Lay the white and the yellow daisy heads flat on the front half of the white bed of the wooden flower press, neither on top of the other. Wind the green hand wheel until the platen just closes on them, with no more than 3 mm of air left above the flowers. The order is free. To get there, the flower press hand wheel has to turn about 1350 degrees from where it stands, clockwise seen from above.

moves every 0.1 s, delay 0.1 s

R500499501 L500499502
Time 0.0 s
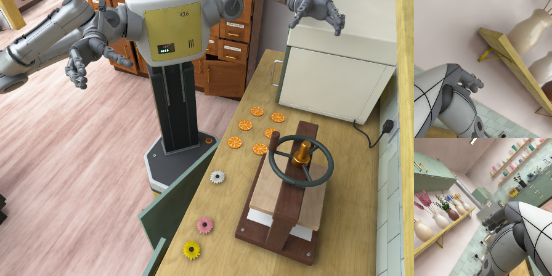C549 R443597386573507432435480427104t509490633i525612635m507613635r489613631e344630429 L577599437470509405406511531104t509510633i525388635m506387635r489387631e577557566

Ri499500500m500498500
Ri497500500m499479498r500489501
R499499502i494500500m498453484r499455493
Ri493500499m500443458r499437468
Rm501461455r500449443 L499499501
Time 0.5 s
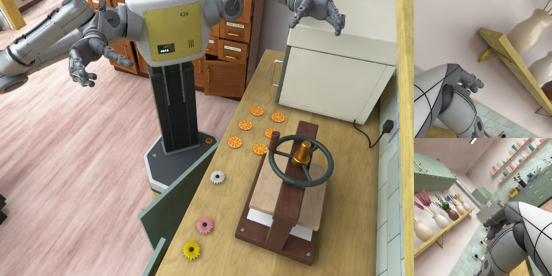C549 R443597386573507432435480427087t509490633i520612635m505574625r488579628e344630429 L577599437470509405406511531104t509510633i525388635m506387635r489387631e577557566

Rm502484469r500478451
Rr501496479
Rm500499493r501500494
Rm500500495r501501497
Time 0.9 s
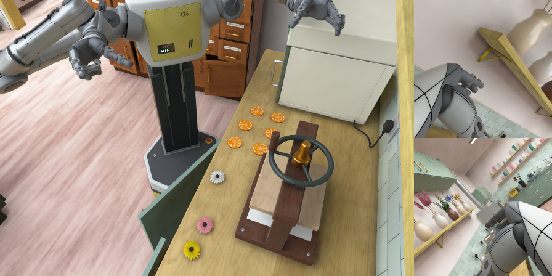C549 R443597386573507432435480427074t509490633i517612634m507547585r488543575e344630429 L577599437470509405406511531104t509510633i525388635m506387635r489387631e577557566

R502502498501500500500t501505501i500491502
R505507492503499501500t501509501i499488502
R509515484505498503500t502511501i500486501
R512523476507497504500t502510500i500489500
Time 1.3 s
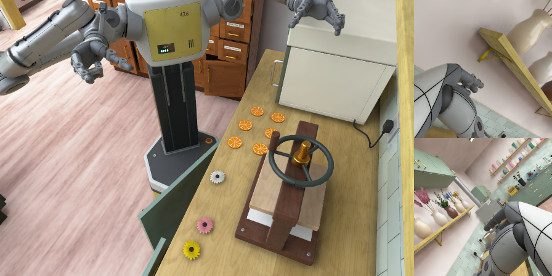C549 R445599384574510433435481426061t510497634i516602636m507547580r489544572e345631428 L577599437470509405406511531104t509510633i525388635m506387635r489387631e577557566

R515530471509496505500t501509500i500491500
R517535470510496505500t502509500i500497500
R517539472509496506500t501503500i500497500
R517542475508496506500t501502500
